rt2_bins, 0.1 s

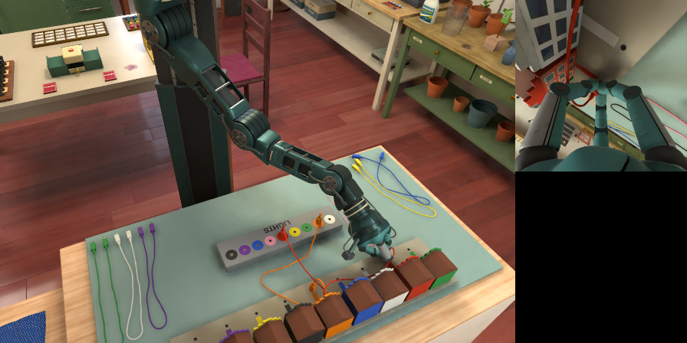R 476 564 893, 9 51 -86, -92 -28 -27, 2, tips 0 -13 151, 1 1 149, -11 7 151. Base. Camera 1017 253 1708, -72 -2 -70, -2 100 0

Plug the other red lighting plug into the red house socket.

0 128 128 128 128 129 128 253 128 128 128 128 128 128 128 128 128 128 128 128
